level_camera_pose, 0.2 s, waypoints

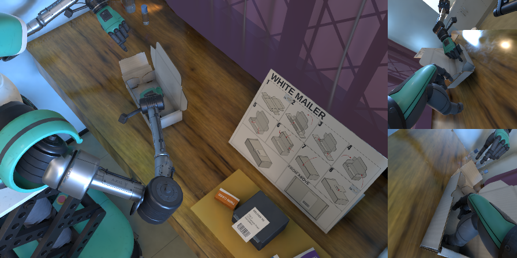R -138 1169 845, 22 97 12, -40 -2 92, 45, tips 9 4 123, 13 85 125, 6 44 73, -10 40 65, -21 40 58. L -266 1079 1080, 36 93 -8, -47 26 84, 40, tips 15 -8 125, 15 -82 125, 6 -44 75, -10 -40 66, -22 -39 60. Base. Camera 1185, 0 84 55, 100 0 0
R465792461522597512460498592045t500500500i500500500m500500500r500500500l500500500 L433770520536593492453526584040t500500500i500500500m500500500r500500500l500500500 B500500500

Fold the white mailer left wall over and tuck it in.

R466796461520597512460497591042t506503501i501501500l501500499 L433771522537592491453527584033t500496500i500504500r500500501
